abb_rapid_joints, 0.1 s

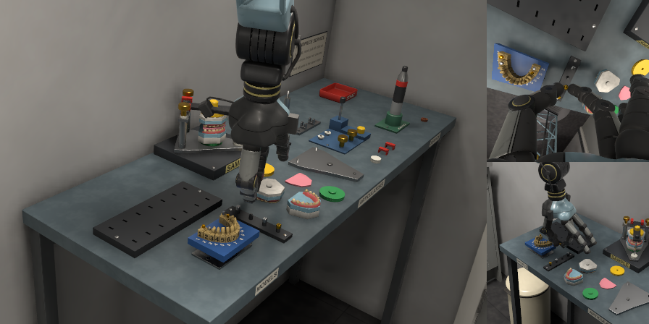R joints -62 81 -35 110 103 30 2, 529 236 83, 6 -8 -100, 61 -79 10, 6, tips 0 -20 175, 30 114 165, 0 9 178, -30 114 165. Torso joints 861. Camera -159 841 589, 68 -57 -45, -60 -79 9
MoveAbsJ [-62.0,81.4,-34.6,109.8,103.2,29.8,2.2], vmax, fine, tool0;
g_MoveTo 5.5;
Set_thumb [0.0,-19.5,175.3];
Set_index [30.3,114.2,165.4];
Set_middle [0.0,9.3,177.7];
Set_ring [-30.3,114.2,165.5];
Set_torso [860.7];

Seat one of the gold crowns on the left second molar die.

MoveAbsJ [-64.3,78.8,-33.7,108.8,96.3,29.4,12.5], vmax, fine, tool0;
g_MoveTo 0.0;
Set_thumb [0.0,-17.7,174.7];
Set_index [30.3,113.2,166.1];
Set_middle [0.0,7.2,176.0];
Set_ring [-30.3,114.1,165.6];
Set_torso [859.3];
